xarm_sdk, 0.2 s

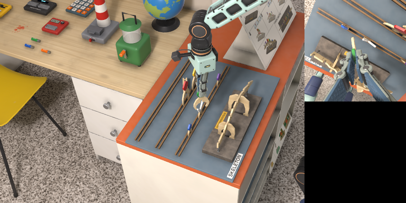R 523 59 196, 1 0 -100, 71 -70 0, 5. Base. Camera 106 1025 1277, 37 -58 -73, -88 -46 -9
arm.set_servo_cartesian([523.3, 58.7, 196.5, 179.8, -0.2, 45.3])
arm.set_gripper_position(30)
base.move(0.0, 0.0, 0.0)

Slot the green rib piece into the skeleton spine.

arm.set_servo_cartesian([502.5, 58.1, 203.1, 180.1, 0.1, 36.3])
arm.set_gripper_position(0)
base.move(0.1, 0.0, 0.0)
